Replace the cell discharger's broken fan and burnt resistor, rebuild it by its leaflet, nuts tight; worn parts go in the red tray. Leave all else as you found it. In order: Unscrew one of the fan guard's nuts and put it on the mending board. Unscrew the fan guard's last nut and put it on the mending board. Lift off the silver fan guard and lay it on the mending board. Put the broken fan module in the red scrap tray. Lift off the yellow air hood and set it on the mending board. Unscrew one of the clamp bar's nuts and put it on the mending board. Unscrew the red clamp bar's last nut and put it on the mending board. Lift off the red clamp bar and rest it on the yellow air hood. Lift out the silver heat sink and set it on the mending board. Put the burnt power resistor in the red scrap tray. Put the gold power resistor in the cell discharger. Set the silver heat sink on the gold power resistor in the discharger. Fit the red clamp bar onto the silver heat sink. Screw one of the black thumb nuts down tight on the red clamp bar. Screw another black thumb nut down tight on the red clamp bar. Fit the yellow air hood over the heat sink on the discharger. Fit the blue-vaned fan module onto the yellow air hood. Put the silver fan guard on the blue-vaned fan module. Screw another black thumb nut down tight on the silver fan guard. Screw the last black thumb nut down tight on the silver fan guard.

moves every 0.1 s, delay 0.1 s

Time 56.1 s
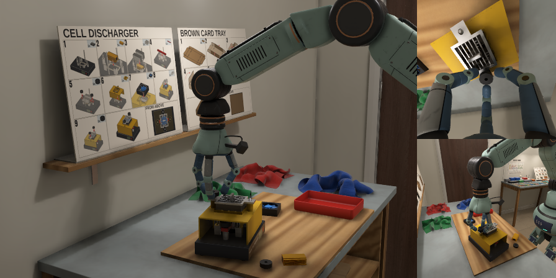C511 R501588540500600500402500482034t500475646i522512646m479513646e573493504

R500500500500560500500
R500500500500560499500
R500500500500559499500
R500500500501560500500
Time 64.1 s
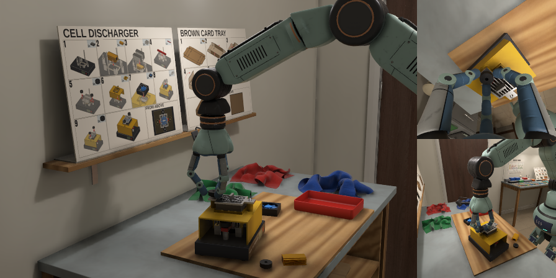C511 R501588540500600500599500488026t500479646i519511647m482510647e574493504

R500500500500502500500t500500499i498499499m502499499
R500500500t500504497i492496496m508495496
R500500500500496500500t500509495i486492492m514491492
R500500500500475500500t500512495i484491491m516490491
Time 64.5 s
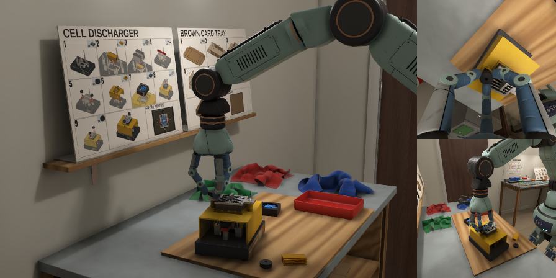C511 R502588540500600500597500477022t500481646i517510646m484509647e573493504

R500500500500452501500t500509496i487493493m513492493
R500499500500443501500t500507497i490494495m512494494
R500499500500440500500t500508496i488492494m513493493
R500500500500440500500t500510496i487491493m515492492
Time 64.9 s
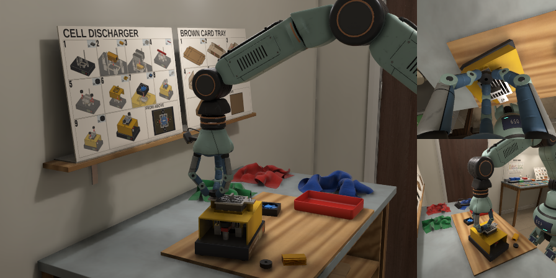C511 R502588540500600500594500535021t500481646i516510646m484509646e574493504

R500500500499440500500t500511495i486491492m516492491
R500499499499439501500
R500499499500440501500
R500499500500441500500
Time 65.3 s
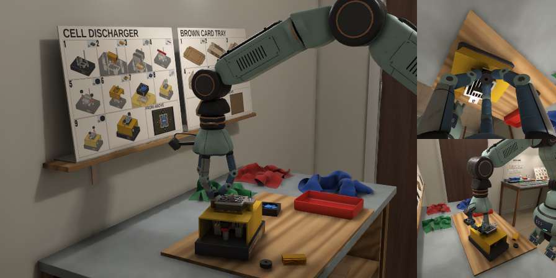C511 R501588540500600500531500595020t500482646i516509646m485509646e573493504

R500499500500440500500
R500500500499439500500
R500499499499440500500
R500499499500439501500
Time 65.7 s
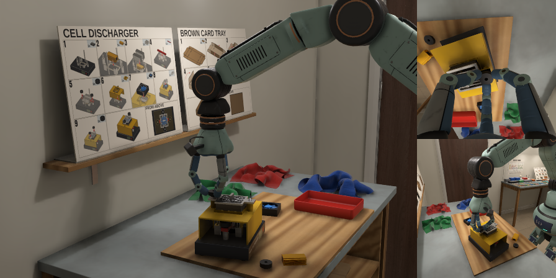C511 R501588540500600500447500584020t500482646i516509646m485509646e573493504

R500499499500439501500
R501499500500441500500
R501500500500441500500
R501500500500439500500
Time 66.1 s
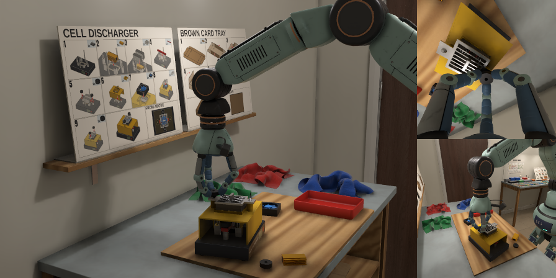C511 R501588540500600500401500511020t500482646i516509646m485509646e573493504

R501499500500441500500
R500499500500441500500m515490491
R500500500500441500500
R501500500500440500500
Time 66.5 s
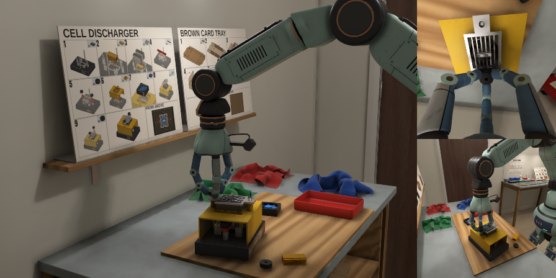C511 R501588540500600500438500421020t500481646i516509646m485509646e573493504

R501500500499440500500
R500500500499440500500
R500500500500441500500
R500499500500440501500
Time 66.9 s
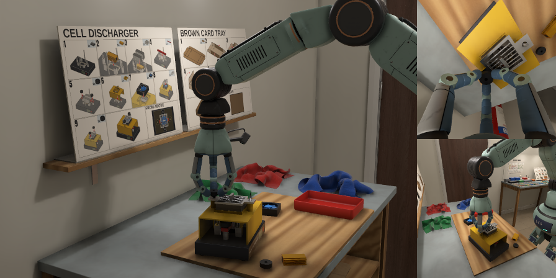C511 R501588540500600499523499403020t500481646i516509646m485509646e573493504

R500499500500445501500
R500498500500465500500
R500497500500487500500
R500497500t500508496i488493494m512492493
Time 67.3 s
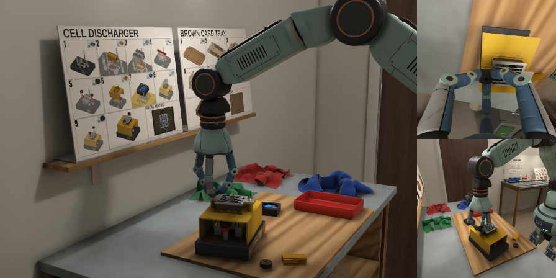C511 R502588540500600500577500436020t500481646i516509646m485509646e574492504

Rt500506497i491494495m510494495
R500500500500500500500t500507497
hold
R500499500i490495496
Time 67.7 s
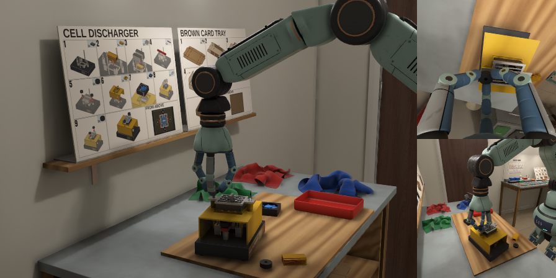C511 R502587540500600500577500436021t500480646i517508646m485508646e574492504

R500493500
R501487501500501500500
R504484504500506500500
R510486509500513500500
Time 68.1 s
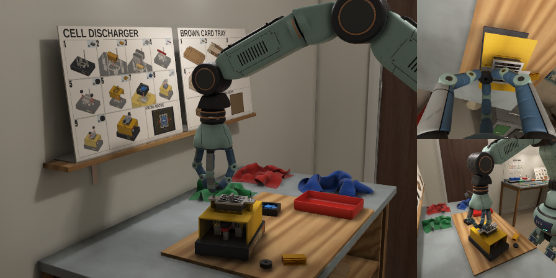C511 R502583540500600500576500435021t500480646i517509646m485508646e575490503

R521492518500525500500
R531498527500537500500i490495495m509493495
R536504531500546499500t500508497i489494495m510493495
R536509531500550499500t500510496i488493494m511492494
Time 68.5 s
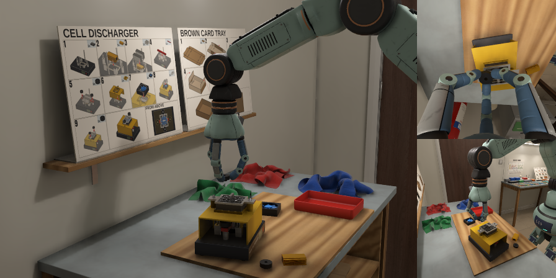C511 R512581549499600500541500409021t500480646i517509646m485508646e582486507

R533520529500551499500t500511495i486493492m513492492
R529529525500550499500t500512495i486492492m514491492
R527539523501552499500
R524543520501552499500
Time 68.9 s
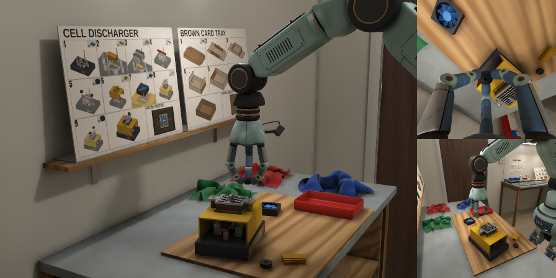C511 R525588560500600499476499403020t500480646i516508646m485508646e585486511

R522544519500550500500
R520542517500546500500
R515538512501533499500
R507530506501517500500
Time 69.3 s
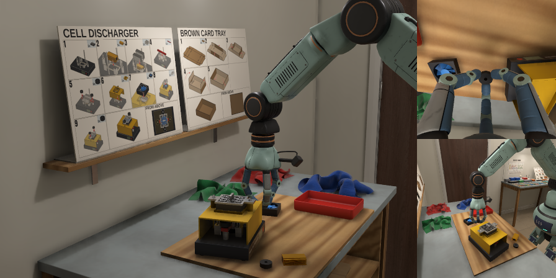C511 R535609569500600499413500450020t500480646i516508646m485508646e583495521

R502520502
R501513500500501500500t500507497i492495496m509495496
Rt500503499i497498499m503498499
Rt500499500i501501500m499500500
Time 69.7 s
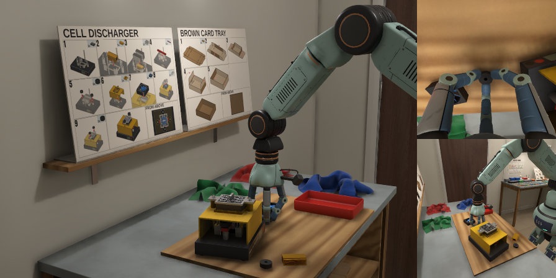C511 R536617570500600500409500458021t500480646i516508646m485508646e582498523

R500499500t500497500i502501500m497501500
Rt500497500i502501500
hold
Ri502501500m497502500
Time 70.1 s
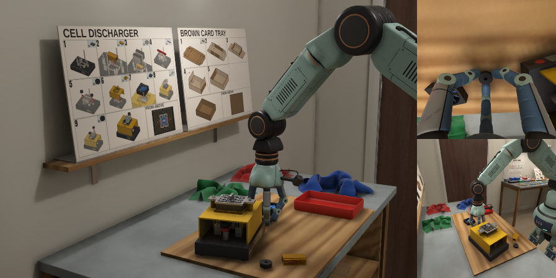C511 R536617570500600500409500458026t500477646i518510646m482509646e582498523

R500499500i502502500
R500492499t500499500m498503500
R499482498500501500500t500503500i498500500m503500500
R495469494500506500500t500503499i496498499m505498499
